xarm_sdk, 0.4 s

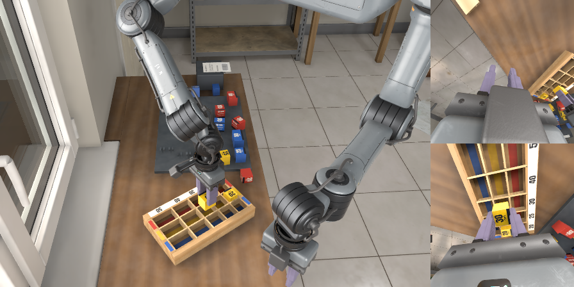R 330 -99 101, 0 0 -100, -24 -97 0, 33. L 460 213 204, 0 0 -100, 0 -100 0, 30. Base. Camera 895 374 946, -59 -46 -66, -63 78 1
right.set_servo_cartesian([329.5, -98.9, 101.0, -179.9, 0.1, -14.0])
right.set_gripper_position(302)
left.set_servo_cartesian([460.2, 213.3, 204.1, -179.9, -0.1, 0.2])
left.set_gripper_position(274)
base.move(0.0, 0.0, 0.0)

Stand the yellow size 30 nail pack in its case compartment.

right.set_servo_cartesian([330.6, -99.0, 73.5, -179.9, 0.1, -14.0])
right.set_gripper_position(278)
base.move(0.0, -0.2, 0.0)
